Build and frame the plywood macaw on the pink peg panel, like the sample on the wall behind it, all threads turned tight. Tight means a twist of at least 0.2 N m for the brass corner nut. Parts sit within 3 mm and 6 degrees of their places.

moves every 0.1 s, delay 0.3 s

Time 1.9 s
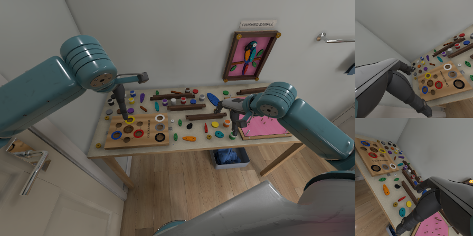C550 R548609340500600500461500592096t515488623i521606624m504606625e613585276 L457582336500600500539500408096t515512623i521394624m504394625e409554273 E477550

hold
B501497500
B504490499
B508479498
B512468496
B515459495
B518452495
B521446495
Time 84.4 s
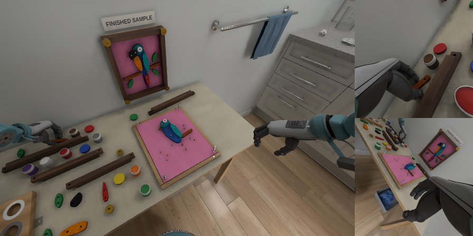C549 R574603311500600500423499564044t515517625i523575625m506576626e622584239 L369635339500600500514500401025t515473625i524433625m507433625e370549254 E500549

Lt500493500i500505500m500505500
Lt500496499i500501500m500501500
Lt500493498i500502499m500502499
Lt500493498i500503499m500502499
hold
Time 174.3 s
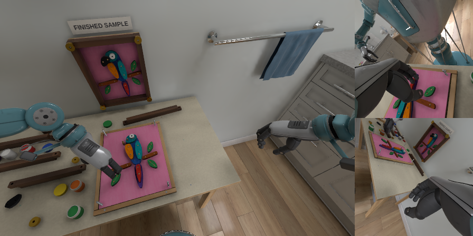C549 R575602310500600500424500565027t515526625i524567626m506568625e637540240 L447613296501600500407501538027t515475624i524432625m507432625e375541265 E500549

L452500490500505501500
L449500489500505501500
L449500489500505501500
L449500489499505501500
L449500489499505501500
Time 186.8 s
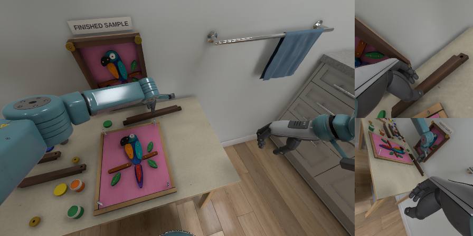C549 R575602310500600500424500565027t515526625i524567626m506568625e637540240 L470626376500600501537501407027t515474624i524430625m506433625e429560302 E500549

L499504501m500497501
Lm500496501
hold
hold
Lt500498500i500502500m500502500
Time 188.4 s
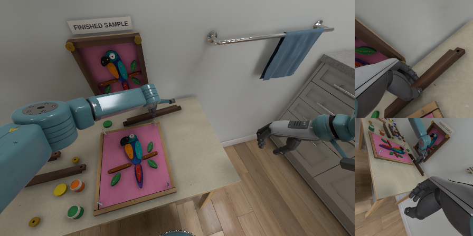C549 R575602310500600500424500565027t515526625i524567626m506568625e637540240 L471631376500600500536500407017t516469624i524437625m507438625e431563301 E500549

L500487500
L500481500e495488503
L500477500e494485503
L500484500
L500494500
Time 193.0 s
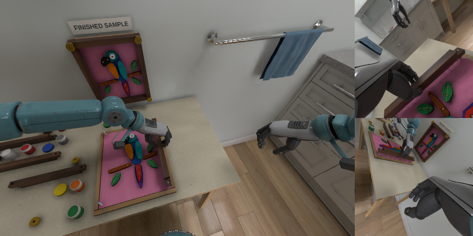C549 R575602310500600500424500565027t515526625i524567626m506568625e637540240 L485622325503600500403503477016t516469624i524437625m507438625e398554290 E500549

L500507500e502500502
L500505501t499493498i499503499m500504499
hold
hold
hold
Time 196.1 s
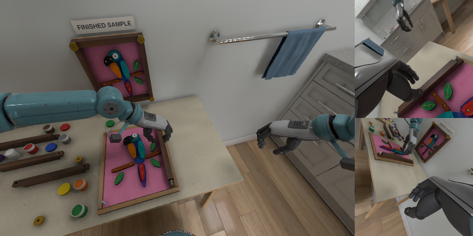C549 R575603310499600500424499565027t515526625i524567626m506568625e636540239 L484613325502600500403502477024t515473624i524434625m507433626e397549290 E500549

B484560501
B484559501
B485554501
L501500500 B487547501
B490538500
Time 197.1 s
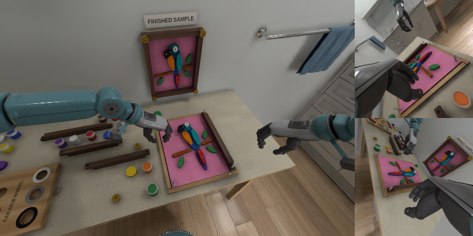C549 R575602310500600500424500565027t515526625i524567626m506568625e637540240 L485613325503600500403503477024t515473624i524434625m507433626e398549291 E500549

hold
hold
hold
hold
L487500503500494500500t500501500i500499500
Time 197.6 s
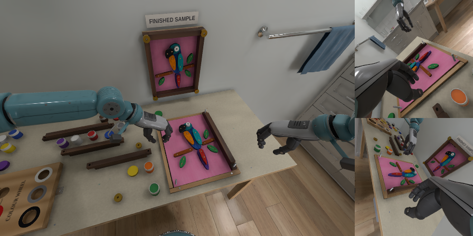C549 R575602310500600500424500565027t515526625i524567626m506568625e637540240 L485613325503600500403503477024t515473624i524434625m507433626e397549291 E500549

L473500507500487500500
L460500510500481500500
L453500512500477501500
L449500513500475501500
L448500513500475501500
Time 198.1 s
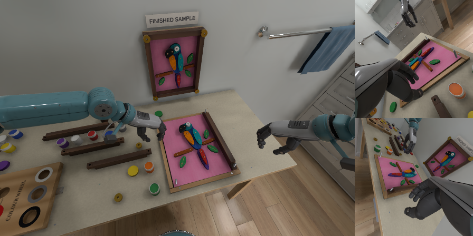C549 R575602310500600500424500565027t515526625i524567626m506568625e637540240 L478613327503600500406503465025t515473624i524433625m507433626e394549288 E500549

L448500513500476500500e479494474
L449500514500476500500
L449500514499475501500
L449500514499475501500
L448500514500475501500
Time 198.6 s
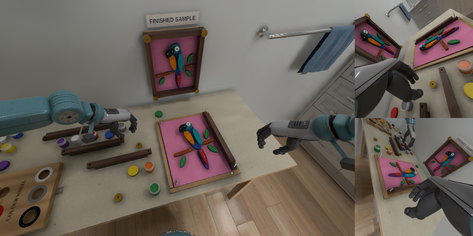C549 R575602310500600500424500565027t515526625i524567626m506568625e637540240 L451613334502600501431502428025t515474624i524433625m507433626e380547273 E500549

L448500514500476501500
L449500513500476501500
L449500513500475500500
L449500513500475500500
L449502513500476501500e498496496
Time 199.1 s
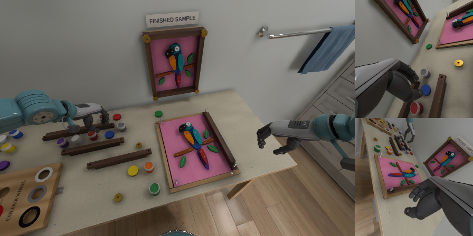C549 R575602310500600500424500565027t515526625i524567626m506568625e637540240 L423613341501600500469500405025t515474624i524433625m507433626e374546263 E500549

L450506513500476501500
L454510513500478500500
L467517509500484500500
L481518505500491501500
L492513502500496501500
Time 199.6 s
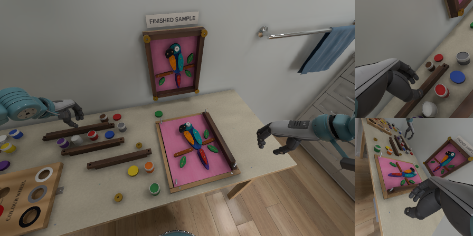C549 R575602310500600500424500565027t515526625i524567626m506568625e637540240 L396615348500600500514500401025t515474624i524433625m507433626e372545259 E500549

hold
hold
hold
hold
L501511500
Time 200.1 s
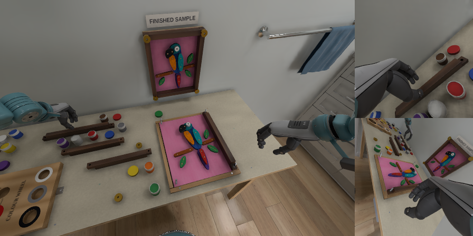C549 R575602310500600500424500565027t515526625i524567626m506568625e637540240 L389621350500600500526500403025t515474624i524433625m507433626e373548261 E500549

L502522500
L502523500
L501517500
L500511500
L500507500
L500504500
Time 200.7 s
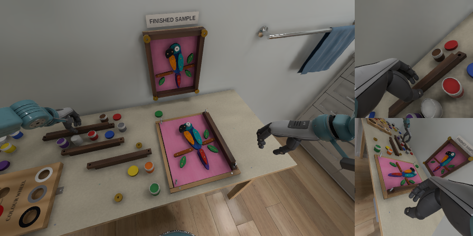C549 R575602310500600500424500565027t515526625i524567626m506568625e637540240 L389628350500600500526500403025t515474624i524433625m507433626e374550263 E500549

hold
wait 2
Lt500496500i500504500m500506499
hold
Lt500496500i500504500
Lt500496500i500504500m499498500
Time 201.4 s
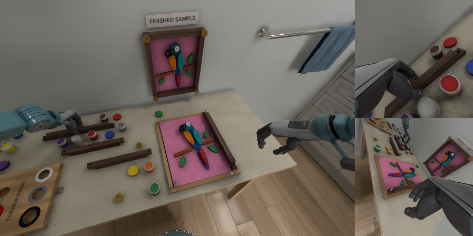C549 R575602310500600500424500565027t515526625i524567626m506568625e637540240 L389631350500600500526500403025t515474624i524433625m507433626e375552264 E500549

Lt500498500i500500499m499501500
Lt500494498i500501499m499504498
Lt501493498i499502499
Lt501493498i499504500m500505499
L500499500
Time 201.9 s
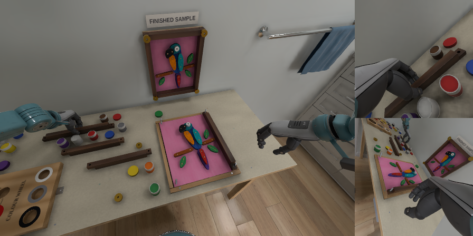C549 R575602310500600500424500565027t515526625i524567626m506568625e637540240 L389631350500600500526500403018t515470624i524437625m506437625e375552264 E500549

L500497500
L500493500t500493498i500503499
L500489500m500504498
L500484500
L500478500
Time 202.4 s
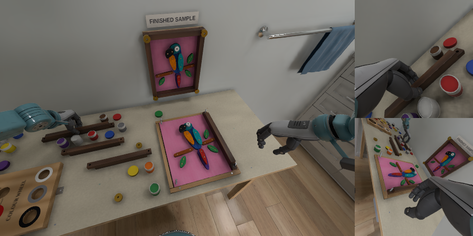C549 R575602310500600500424500565027t515526625i524567626m506568625e637540240 L389631350500600500526500403016t516469624i523438625m506438626e375552263 E500549

L500479500
L500489500
hold
hold
hold
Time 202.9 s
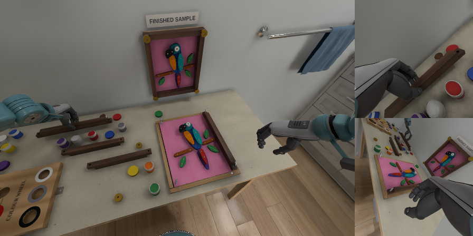C549 R575602310500600500424500565027t515526625i524567626m506568625e637540240 L390622350500600500526500403016t516469624i524438625m506438625e373549261 E500549

L505488499500502500500
L512477497500505500500
L526475494500512500500e496488494
L540481490500518500500
L548488489500522500500
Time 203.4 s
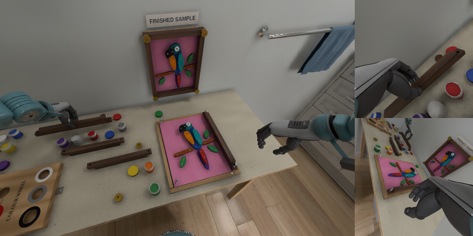C549 R575602310500600500424500565027t515526625i524567626m506568625e637540240 L391618350500600500524500403016t516469624i524438625m506438625e373548261 E500549

L551495488500523499500
L552498488500523499500
L551500488500523499500
L551500488500523499500
L552500488500523499500e508499516
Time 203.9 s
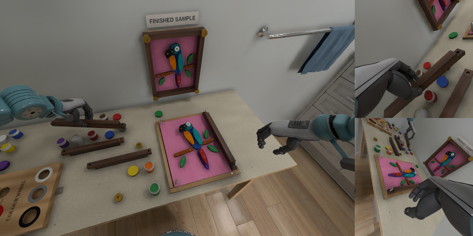C549 R575602310500600500424500565027t515526625i524567626m506568625e637540240 L413611345500600501489501401016t516469624i524438625m506438625e372545260 E500549

L552500488500523499500
L551499489500523499500
L551500488500523499500
L551500488500523499500
L551500488500523499500e520500526
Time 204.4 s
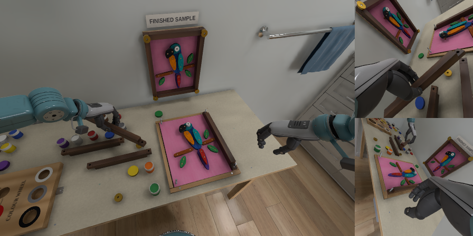C549 R575602310500600500424500565027t515526625i524567626m506568625e637540240 L440611338501600501449501414016t516469624i524438625m506438625e376545267 E500549

L551499488500523499500
L551499488500523499500
L551500488500523499500
L550501489500523500500
L547502489500521500500
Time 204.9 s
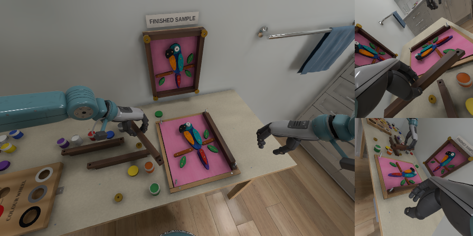C549 R575602310500600500424500565027t515526625i524567626m506568625e637540240 L468612332503600500418502443016t516469624i524438625m506438625e385547280 E500549

L536505492500516499500e526504518
L522508495500510499500
L510507498500505500500
L503505499
L500503500
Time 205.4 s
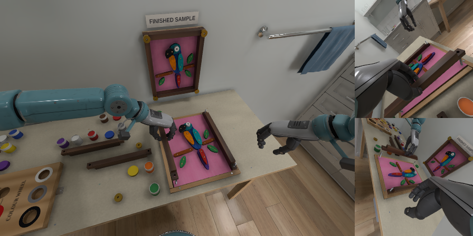C549 R575602310500600500424500565027t515526625i524567626m506568625e637540240 L490613327503600499403503475016t516469624i524438625m506438625e401549293 E500549

L499502500
hold
hold
hold
L499500501501500499500
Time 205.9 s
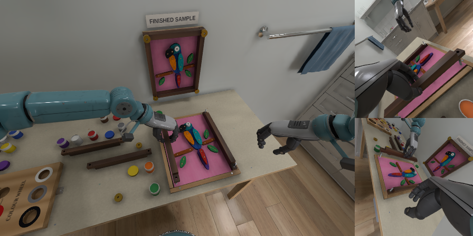C549 R575602310500600500424500565027t515526625i524567626m506568625e637540240 L492615326503600499403502478016t516469624i524438625m506438625e404551294 E500549

L499501501502499498500
L499503501
L500505500
L500507500
L500507500
L500505500
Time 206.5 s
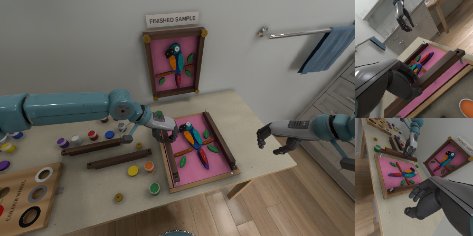C549 R575602310500600500424500565027t515526625i524567626m506568625e637540240 L492616327504600500403504477016t516469624i524438625m506438625e403551294 E500549

L500502500
L500501500
hold
hold
hold
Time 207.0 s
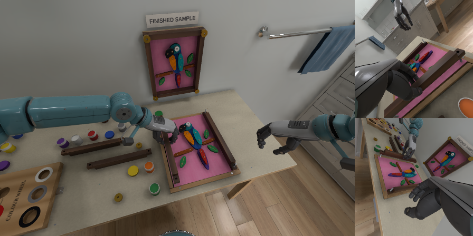C549 R575602310500600500424500565027t515526625i524567626m506568625e637540240 L492619327504600500403504477016t516469624i524438625m506438625e403553293 E500549

L500505500
L500510500
L500513500
L501512500
L500511500t499493498
L499509500
L499507499
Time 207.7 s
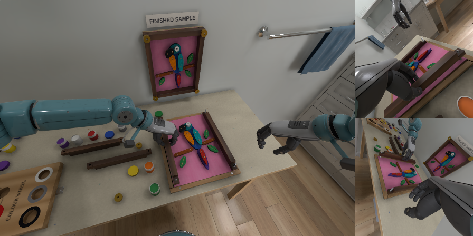C549 R575602310500600500424500565027t515526625i524567626m506568625e637540240 L492623327504600500403504477016t516469624i524438625m506438625e404555293 E500549

L500505500
hold
hold
hold
Lt500497499i500501499m500502499
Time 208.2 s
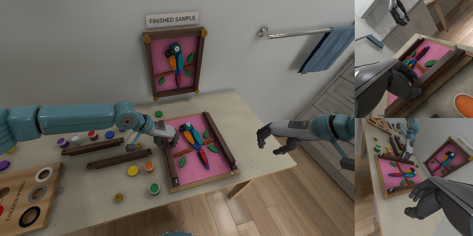C549 R575602310500600500424500565027t515526625i524567626m506568625e637540240 L492627327504600500403504477016t515469624i524438625m506438625e404558293 E500549

Lt500501500i500501500m500501500
Li500499500m500499500
Lt500501500i500498500m500498500
Lt500502500i500497500m500497500
hold
hold
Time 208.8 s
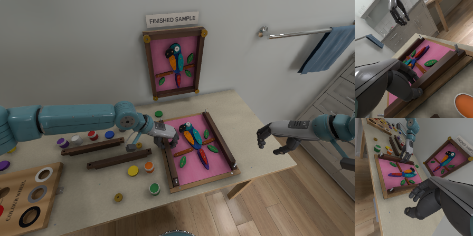C549 R575602310500600500424500565027t515526625i524567626m506568625e637540240 L492627327504600500403504477019t515471624i524437625m506437626e405558293 E500549

Lm500498500
L500497500i500499500
L500490500500500501500
L496480500500503501500
L489469500500507501500e490481499
L475470501500514501500
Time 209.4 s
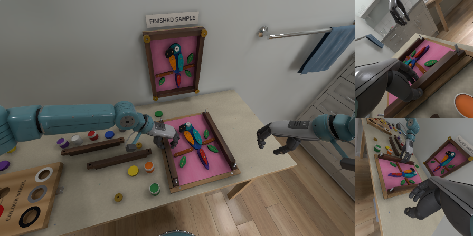C549 R575602310500600500424500565027t515526625i524567626m506568625e637540240 L492627327504600500403504477023t515472624i524434625m507434626e404557293 E500549

L459479501500523501500
L449490501499529501500
L445496501499532501500
L445499502500533501500
L444501502500533501500e497499497
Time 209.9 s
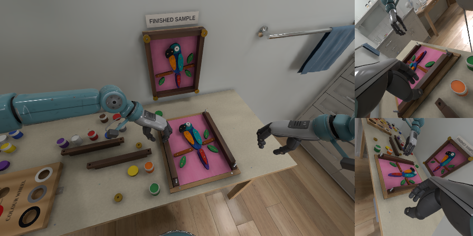C549 R575602310500600500424500565027t515526625i524567626m506568625e637540240 L481614327502600500400502497024t515472624i524433625m507433626e398551291 E500549

L444501502500533501500e500496500
L444501502500532501500e502496502
L444501501500532501500e503497504
L444501501500533502500e503496503
L444504502501532502500e504497504
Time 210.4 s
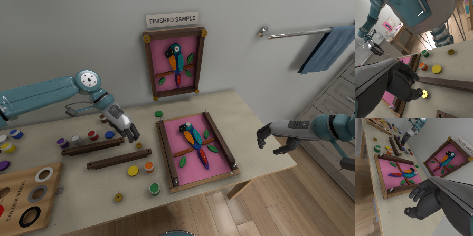C549 R575602310500600500424499565027t515526625i524567626m506568625e637540240 L452613328502600500415502553024t515472624i524433625m507433626e394552287 E500549

L445509502501531502500e504499504
L454514501500526502500e505502504
L470520501500518502500e506506503
L484518501500510502500
L494510500
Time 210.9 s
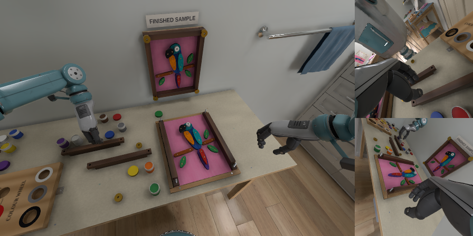C549 R575602310500600500424500565027t515526625i524567626m506568625e637540240 L423615329502600501457500590024t515472624i524433625m507433626e395550288 E500549

hold
L500501500
hold
L500506501t500503501i500497501m500497500
L500517501
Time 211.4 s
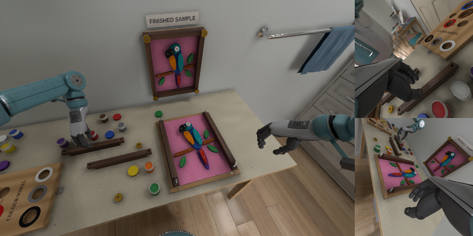C549 R575602310500600500424500565027t515526625i524567626m506568625e637540240 L415621329500600500474500596024t515472624i524433625m507433626e397553289 E500549

L500523501t500503500i500498500
L500520500
L500514500
L499509500
L500505500
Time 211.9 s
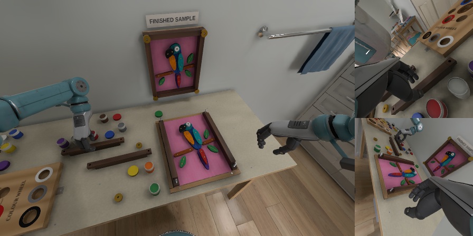C549 R575602310500600500424500565027t515526625i524567626m506568625e637540240 L415628329500600500474500596030t515475624i524431626m507430626e399556290 E500549

hold
hold
L500500500
hold
Lt500495500i500505500m500506500
hold
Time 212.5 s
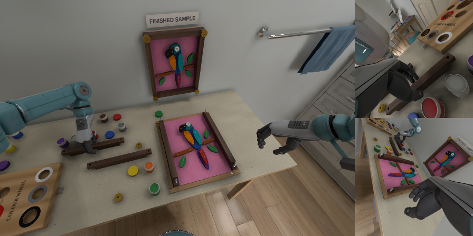C549 R575602310500600500424500565027t515526625i524567626m506568625e637540240 L415631329500600500474500596030t515476624i524431625m507430626e401558291 E500549

Lt500495500i500505500m500506500
Lt500496500i500505500m500505500
Lt500496500
Lt500501500i500501500m500501499
Lt500496499i500501499m500502498
Lt501492498i499503499m500504498
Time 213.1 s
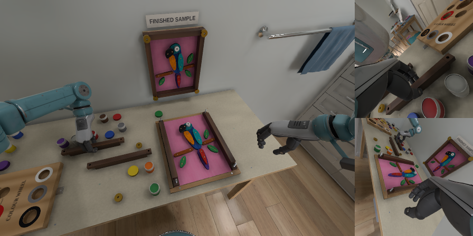C549 R575602310500600500424500565027t515526625i524567626m506568625e637540240 L415631329500600500474500596018t515471624i524437626m507438626e401558291 E500549

L500499500
L500497500t501492498i499504499m499505499
L500493500
L500490500
L500484500t500492498
L500478500
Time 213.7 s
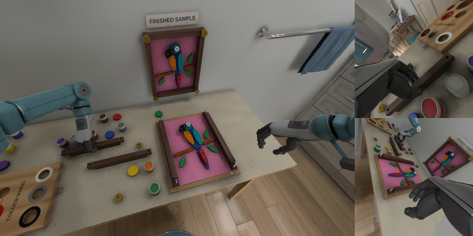C549 R575602310500600500424500565027t515526625i524567626m506568625e637540240 L415631329500600500474500596016t515470624i523438625m507438625e400558290 E500549

L500480500
L500489500
hold
hold
L504488499e497491500
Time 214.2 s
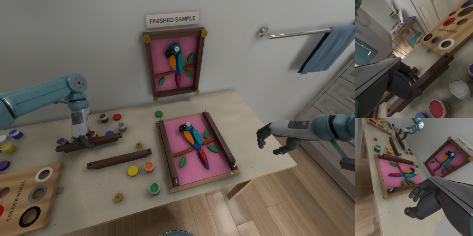C549 R575602310500600500424500565027t515526625i524567626m506568625e637540240 L415622329500600501474499596016t515470624i523438625m506439625e397554290 E500549

L512477497
L527475493
L540481489499501499500
L548488487
L551494487e510499507
